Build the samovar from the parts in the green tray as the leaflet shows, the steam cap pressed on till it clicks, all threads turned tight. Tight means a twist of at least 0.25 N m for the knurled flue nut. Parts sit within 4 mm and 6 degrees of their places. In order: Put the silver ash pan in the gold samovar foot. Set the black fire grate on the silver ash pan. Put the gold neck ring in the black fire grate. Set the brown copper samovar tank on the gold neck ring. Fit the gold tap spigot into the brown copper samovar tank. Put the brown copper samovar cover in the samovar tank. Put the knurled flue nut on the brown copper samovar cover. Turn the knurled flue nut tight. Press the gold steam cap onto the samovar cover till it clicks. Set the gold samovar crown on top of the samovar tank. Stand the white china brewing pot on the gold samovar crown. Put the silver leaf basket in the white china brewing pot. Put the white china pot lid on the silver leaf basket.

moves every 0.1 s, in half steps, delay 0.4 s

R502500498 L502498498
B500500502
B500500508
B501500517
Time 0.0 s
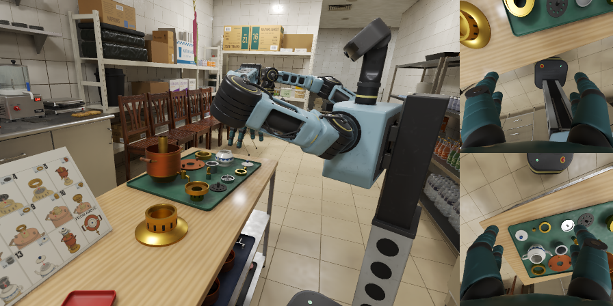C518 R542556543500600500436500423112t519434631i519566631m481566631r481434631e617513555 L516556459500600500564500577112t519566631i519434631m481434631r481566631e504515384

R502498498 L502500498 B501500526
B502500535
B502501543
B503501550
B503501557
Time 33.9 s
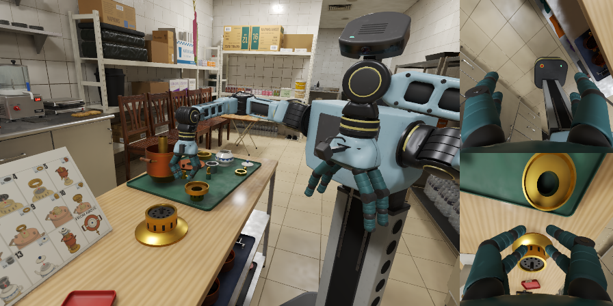C518 R461593465497599487598501480029t519477631i519522631m481523631r481477631e513533527 L555556351500600500450500586112t519566631i519434631m481434631r481566631e621515313

R545500644507500497500e598546545
R547500645
R547500645506500499500
R547502645506500499500
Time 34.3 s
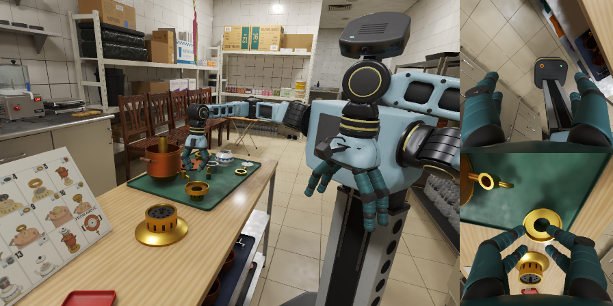C518 R468593486497599489598500480029t519477631i519522631m481523631r481477631e528539539 L555556351500600500450500586112t519566631i519434631m481434631r481566631e620515313

R547502645
R547500647507500497500e577520512
R545500646507500497500e568520506
R547500647507500497500
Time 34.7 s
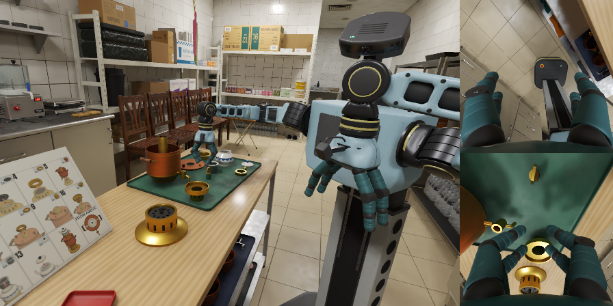C518 R475593508498600490598500480029t519477631i519522631m481523631r481477631e543546545 L555556351500600500450500586112t519566631i519434631m481434631r481566631e620515313

R547500645506500499500
R547500645506500499500
R547498645506500499500e536500501
R547498645506500499500e526496502
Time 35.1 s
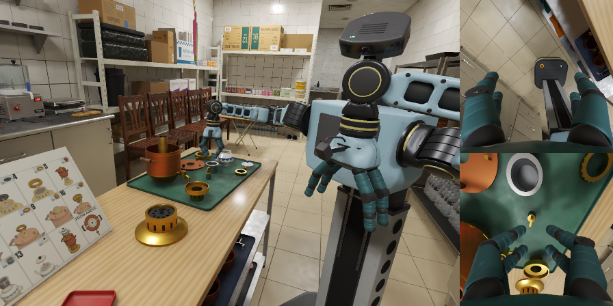C518 R482593530498600493598500480029t519477631i519522631m481523631r481477631e556549548 L555556351500600500450500586112t519566631i519434631m481434631r481566631e620515313

R547498645506500499500e520496501
R547502647506500499500e512492502
R547504645506500499500e502488502
R545510642506500499500e491486503
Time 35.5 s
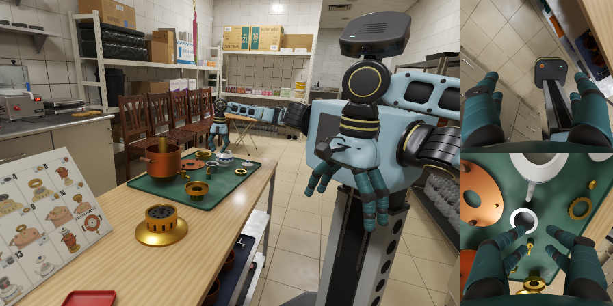C518 R488594552499600494598500480029t519477631i519522631m481523631r481477631e564550548 L555556351500600500450500586112t519566631i519434631m481434631r481566631e620515313

R544516638508500499500e483484504
R540522623e477488503
R537522607e473492502
R530520583506500499500
